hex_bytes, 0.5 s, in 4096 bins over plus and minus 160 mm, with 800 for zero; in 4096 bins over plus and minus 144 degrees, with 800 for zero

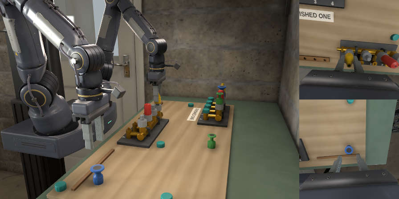R -158 301 661, 0 100 0, -32 0 -95, 46. L 26 311 1114, 0 100 0, -32 0 -95, 26. Base. Camera 447, -1 27 96, 100 3 0

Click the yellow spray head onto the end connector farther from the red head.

7F68047FD8008008009507F48058DE800800800FFF800800800
